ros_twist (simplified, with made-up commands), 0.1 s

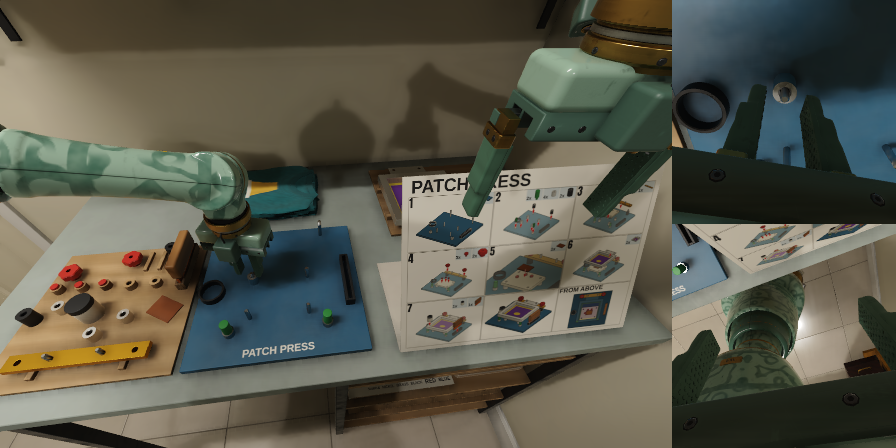R 375 -187 325, 0 -1 -100, 1 -100 1, 110. L 480 177 60, 0 0 -100, -12 -99 0, 29. Base. Camera 175 2 490, 71 1 -71, 2 -100 0

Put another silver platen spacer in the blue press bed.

right_twist: {linear: {x: 0.000, y: 0.000, z: 0.000}, angular: {x: 0.00, y: 0.00, z: 0.00}}
right_gripper: {position: 0.110}
left_twist: {linear: {x: -0.021, y: 0.140, z: 0.125}, angular: {x: 0.00, y: 0.00, z: 0.00}}
left_gripper: {position: 0.029}
cmd_vel: {linear: {x: 0.000, y: 0.000}, angular: {z: 0.00}}
